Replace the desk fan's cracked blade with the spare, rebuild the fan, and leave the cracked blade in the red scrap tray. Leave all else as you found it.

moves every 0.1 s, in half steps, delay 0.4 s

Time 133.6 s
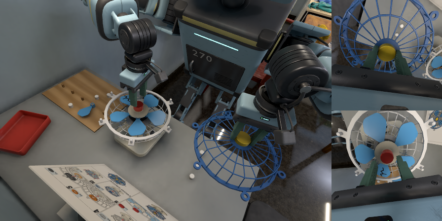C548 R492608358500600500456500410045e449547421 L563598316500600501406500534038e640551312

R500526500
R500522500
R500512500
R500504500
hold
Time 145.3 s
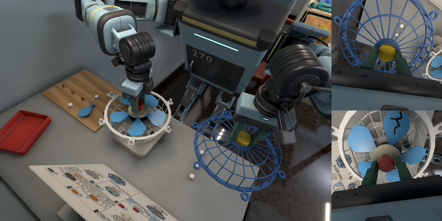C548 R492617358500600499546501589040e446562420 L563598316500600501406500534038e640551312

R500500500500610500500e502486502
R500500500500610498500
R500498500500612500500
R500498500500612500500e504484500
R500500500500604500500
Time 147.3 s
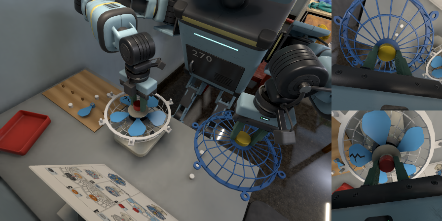C548 R492617358500600499586500449032e447556420 L563598316500600501406500534038e640551312

R500500500500388502500
R500500500500388502500e500506498
R502500500500388502500
R502500502498388502500
R502500502498386502500
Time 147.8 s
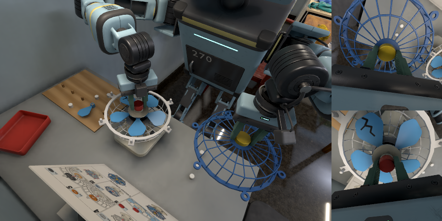C548 R492617358501600500588499548032e446560420 L563598316500600501406500534038e640552312

R502500502498388502500e500502500
R502500502498388502500
R502500502498388502500
R502500502500388500500
R502500502500388500500
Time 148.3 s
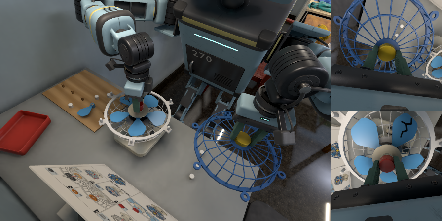C548 R492617358501600500502500600032e446563420 L563598316500600501406500534038e640551312

R502500502500386500500
R502500504500388502500e500500500
R502500504500388502500
R500500504500388502500
R500500504500396502510
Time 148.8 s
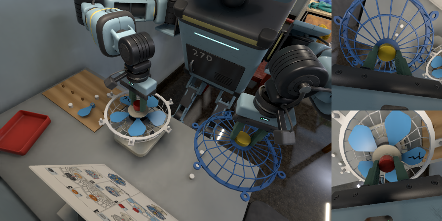C548 R492617357500600500415500553032e445565419 L563598316500600501406500534038e640551312

R500500504500434502509
hold
hold
R500500498
hold
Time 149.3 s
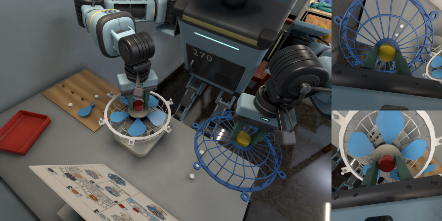C548 R492617358501600500409500459042e445567419 L563598316500600501406500534038e640551312

hold
hold
R500500500500532500500
R500500500500568500500e500492500
R500500500500592500500
R500500500500604498500
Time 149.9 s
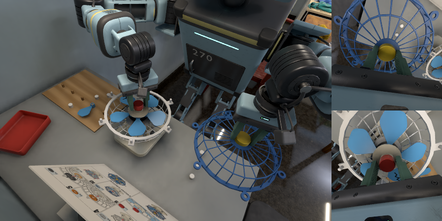C548 R492617358500600500411500455041e445567419 L563598316500600501406500534038e640551312

R500496500498610498500e500492502
R500500500500612498500
R500500500500612500500e500488502
R500502500500612500500
R500500500500612498500
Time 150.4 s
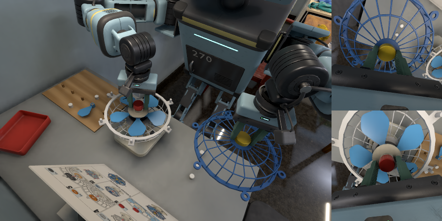C548 R492617358500600500401500516041e445566419 L563597316500600501406500534038e640552312

R500500500500612498500e500490502
R500500500500612500500
R500500500500612500500
R500500500500612498500e500490502
R500498500498612498500
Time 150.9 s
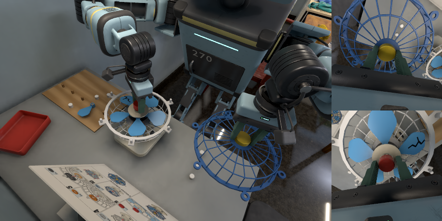C548 R492617358500600500464500593041e446564420 L563598316500600501406500534038e640551312

R500500500500612500500
R500500502500612500500e504486500
R500500500500612500500
R500500500500610498500
R500500500500610498500
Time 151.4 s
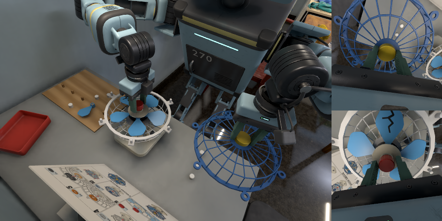C548 R492616358500600499563500578041e446561420 L563598316500600501406500534038e640551312

R500500500500612500500e502486502
R500500500500612500500
R500500500500612500500
R500500500500612500500e502486502
R500500500500608500500
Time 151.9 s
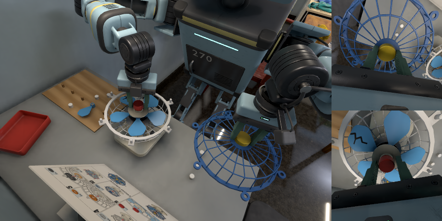C548 R492617358501600500599499485041e446558420 L563598316500600501406500534038e640551312

R500498500500586500500
R500500500500558500500
R500500500500530500500
hold
hold
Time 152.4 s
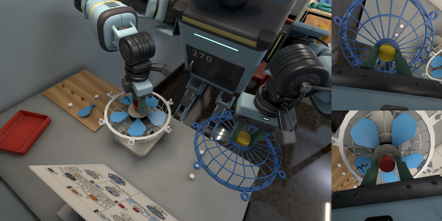C548 R492617358500600500538500407041e447554420 L563597316500600500406500534038e640551312

R500500500500498500460
R500500500500500500460
R500500500500500500460
hold
hold
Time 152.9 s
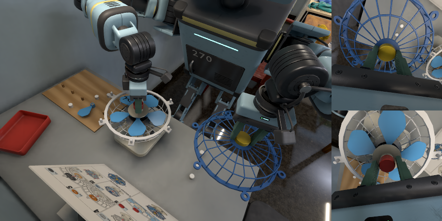C548 R492617358500600500511500401041e447554420 L563598316500600501406500534038e640551312

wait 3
R500500502500466500500e500500500
R500500502500432500500
R500500502500408500500
R500498502500394500500e498508500
R500498502500388500500
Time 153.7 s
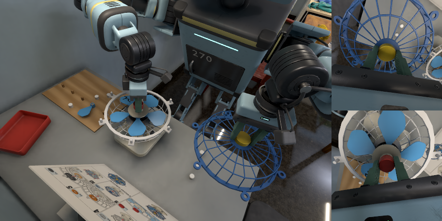C548 R492617358500600500511500401032e447554420 L563598316500600501406500534038e640551312

R500498502500388502500
R500498502500388502500
R500498502500388502500
R500498502500388502500e502506496
R500498502500388502500
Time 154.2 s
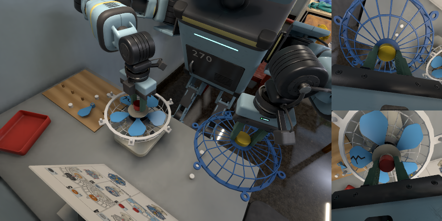C548 R492616358500600500582499442032e447556420 L563598316500600501406500534038e640551312

R500498502500388502500
R500498502500386502500
R500498502498386502500e500504498
R500498502498388502500
R500496502498388502500
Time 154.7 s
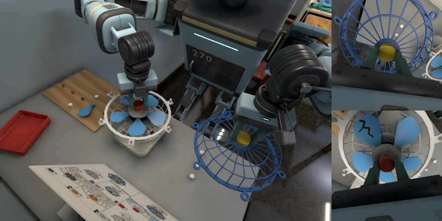C548 R492616358501600500591499541032e446560420 L563598316500600501406500534038e640551312

R502496502498388502500
R502496502498386502500e500502500
R502496502498386502500
R502496502498388502500
R502496502498388500500
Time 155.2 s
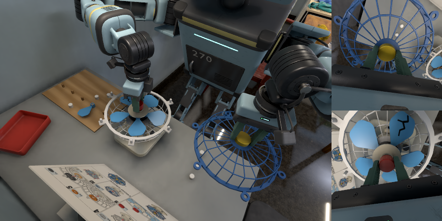C548 R492616358501600500511500599032e446562420 L563598315500600501406500534038e640552312

R502496502500386500500
R500496502500386500500
R500496502500388500500e498500502
R500496502500392500500
R500496502500414500500
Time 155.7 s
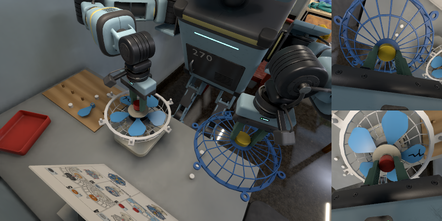C548 R492616357500600500420500559032e446565419 L563598315500600501406500534038e640551312

R500498502500442502500
R500500502500470502500
hold
hold
R500490502
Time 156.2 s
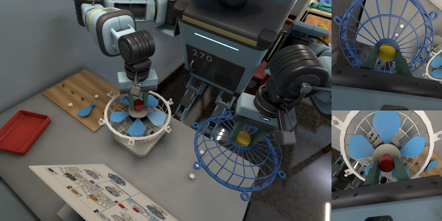C548 R492616358500600500406500467032e445566419 L563598316500600501406500534038e640551312

R500482502
R500476500
R500480498
R500488498
hold
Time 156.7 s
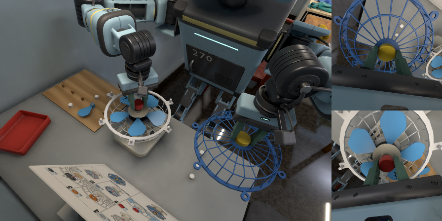C548 R492615358500600500411500455032e445566419 L563598316500600501406500534038e640551312

hold
hold
R487492508500506498500
R470484515500514498500
R439488529500522500500
R412496540500528500500
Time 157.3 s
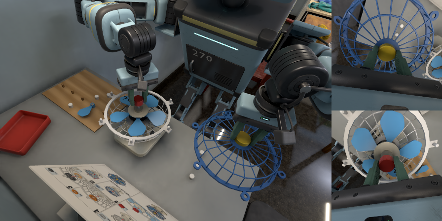C548 R492611358500600500411500455032e446564419 L563598316500600501406500534038e640551312

R398500546500532500500e465502584
R397500548500532500500e473498582
R399498548502532502500
R398498546502532502500
R399502548500532500500
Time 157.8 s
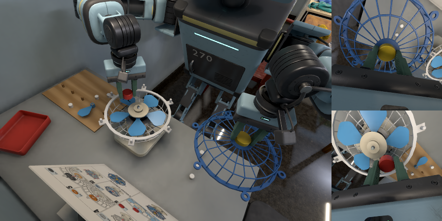C548 R480609363500600499405500469032e441564430 L563598316500600501406500534038e640551312

R399500548500530500500
R397500548500532502500
R398500546500532502500e496500553
R398500546500532500500
R399502548500532500500
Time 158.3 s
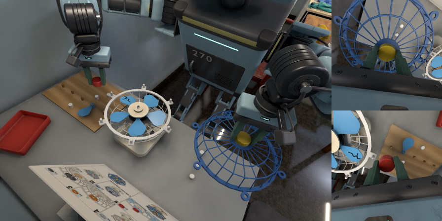C548 R452609376500600500400500499032e435566451 L563598316500600501406500534038e640551312

R401512547500534502500
R404524545502536502500
R418540537502538500500
R431558532500538500500
R448578524500536502500e502518514
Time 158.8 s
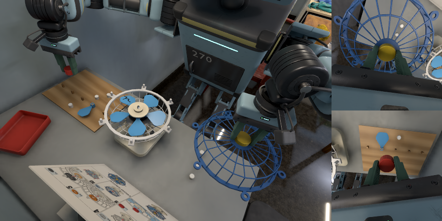C548 R424609389501600500404501529032e434567464 L563597316500600501406500534038e640552312

R466594516500536502500e501520506
R483604508500536502500
R494610503500534502500
R500610500498530502500
R500604500498528500500
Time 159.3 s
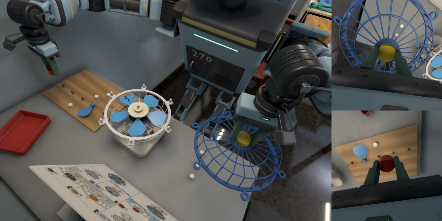C548 R404622399501600500420500560032e434572469 L563598316500600501406500534038e640552312

R500580500498522500500
R500554500500516500500
R502530500
R502516500500502500513
hold
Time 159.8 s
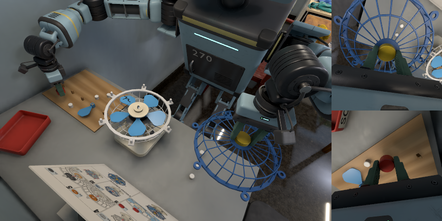C548 R401651400500600500442500581032e435581467 L563598316500600501406500534038e640551312

hold
R500500500
hold
hold
R500478500500506500500
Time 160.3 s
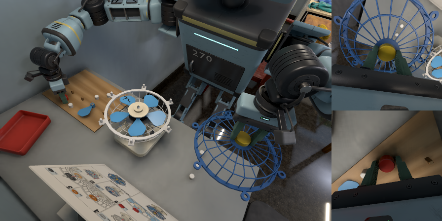C548 R402659400500600500448500585045e435584466 L563598316500600501406500534038e640551312

R500452500500512500500
R500422500500518500500e497468510
R500402498500524500500
R500392500500528500500
R504390498500528500500
R515394492500530500500
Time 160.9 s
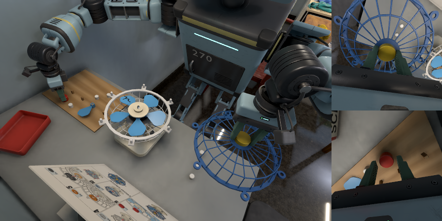C548 R402653400500600500453500588045e435582467 L563598316500600501406500534038e640551312

R529398487500532500500
R550410478500534500500
R569426468500536498500e498470486
R584452460500536498500
R594472455500534500500
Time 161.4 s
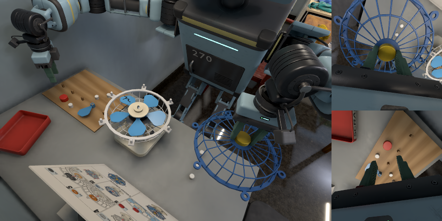C548 R404624399500600500478500598045e434573469 L563598316500600501406500534038e640551312

R597486453500530500500
R599496453500528500500
R601500452500528498500
R601500452500528498500
R600500455498528500500e506488443
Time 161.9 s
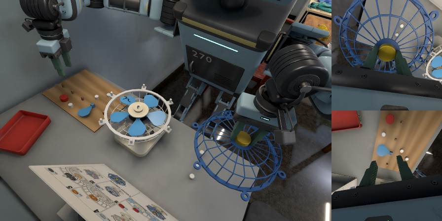C548 R425609389500600500510500599045e434567465 L563597316500600500406500534038e640552312

R600502455498526500500e509484439
R602500454500526498500e513486432
R601502452500528498500e516490428
R599500453498528500500e522488423
R600500455500528500500e526488423
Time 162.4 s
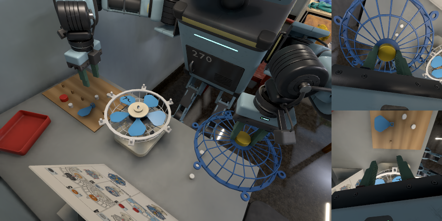C548 R452609376499600500535500594045e435566452 L563597316500600501406500534038e640552312

R600500455500528498500e532488422
R594502457498526498500
R569512468498522500500
R540520481500516500500
R515514492500508498500
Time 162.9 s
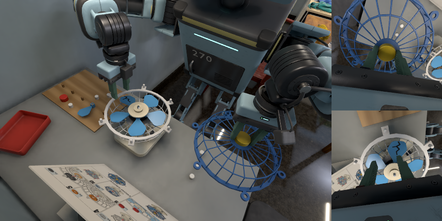C548 R479609364500600501558500582045e440562432 L563598316500600501406500534038e640551312

hold
hold
hold
R500512500
R500524500
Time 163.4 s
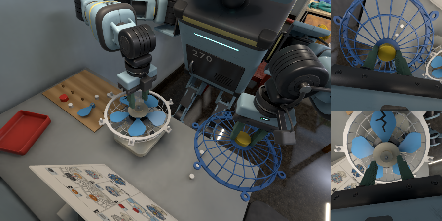C548 R492612358500600500569500572045e446562419 L563598316500600501406500534038e640551312

R500530500
R500528500
R500524500
R500518500
R500510500
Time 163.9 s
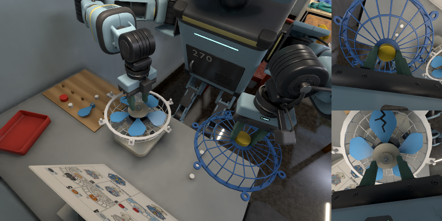C548 R492615358500600500569500573045e446563419 L563598316500600501406500534038e640551312

hold
hold
R500500500500500500460
R500500500500500500460
R500500500500500500460
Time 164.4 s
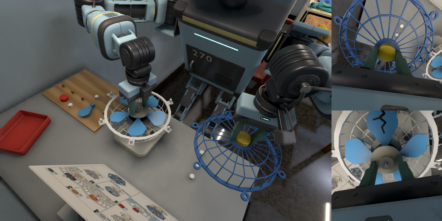C548 R492620358500600500569500572045e445566419 L563598316500600501406500534038e640551312

R500500500500500500469
hold
hold
R500494500
R500486500
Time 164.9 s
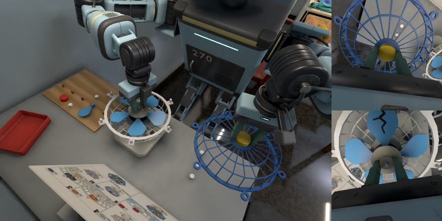C548 R492620358500600500569500572030e445566419 L563598316500600501406500534038e640551312

R500478500
R500474500
R500474500
R500478500
R500484500
R500492500
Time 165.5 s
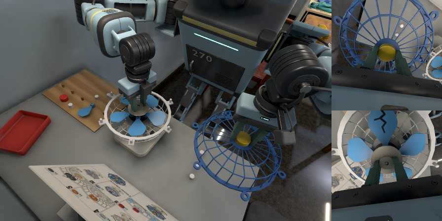C548 R492617358500600500569500572030e445565419 L563598316500600501406500534038e640551312

hold
hold
R494486505
R485474512500502500500
R460478535e479488543
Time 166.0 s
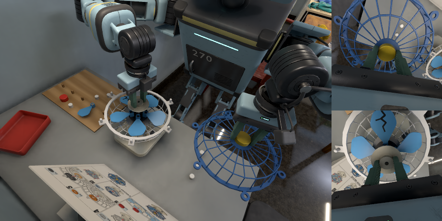C548 R492612358500600500569500572030e446563419 L563598316500600501406500534038e640551312

R436492555500504500500e466496574
R421500567500504500500e464502589
R417502570
R419500567502502500500
R419498567502504500500
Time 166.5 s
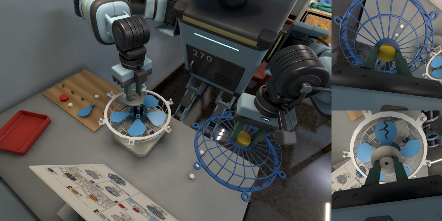C548 R486608363500600500570500572030e444561424 L563598315500600501406500534038e640551312

R419500569
R419500569500504502500
R419500567500504502500
R419500567500504500500e505510584
R419502567502504500500e509506583
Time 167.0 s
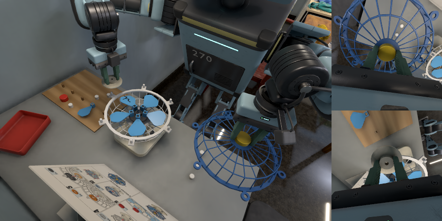C548 R464608381501600500572500569030e435563449 L563598316500600501406500534038e640551312

R419504567
R421514567502504500500
R425526565500504500500
R434550558500504502500
R445570546500504502500
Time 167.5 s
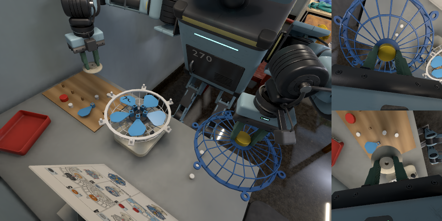C548 R442609400500600500574500567030e435567474 L563598316500600501406500534038e640551312

R461586532500504500500
R476598519500504500500
R489604509500504502500
R496604502
R500600500500502500500
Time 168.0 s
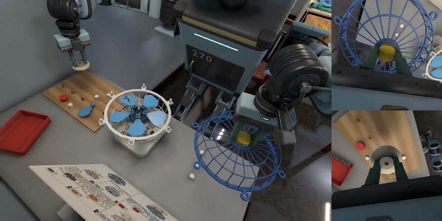C548 R425621415500600500577500564030e439572489 L563598316500600501406500534038e640551312

R502594500500504500500
R500572500e497510490
R500548500e497504492
R500526500e497500492
R500512500500500500514
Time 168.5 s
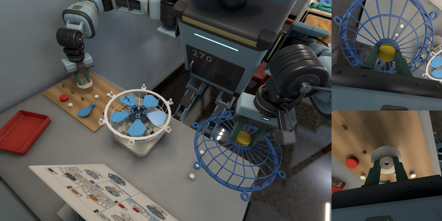C548 R423649416501600501578499562030e439577490 L563598316500600501406500534038e640551312

R500502500
hold
hold
hold
hold
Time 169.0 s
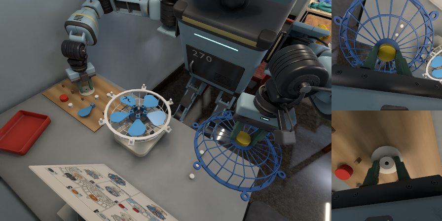C548 R423659416500600500579500561042e439578487 L563598316500600501406500534038e640551312

R500480500
R500456500
R500426498
R500406498
R502394498
R504394498
R511396491
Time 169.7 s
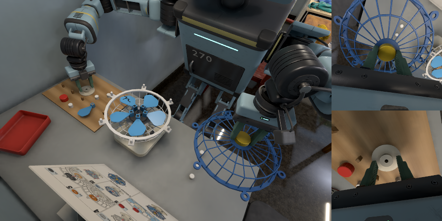C548 R423654417500600500579500561044e439578489 L563598316500600501406500534038e640551312

R522400481500502500497
R539410468
R555426454500500500497e485476457
R568448442e486474445 Le500496502
R577468437500500498497
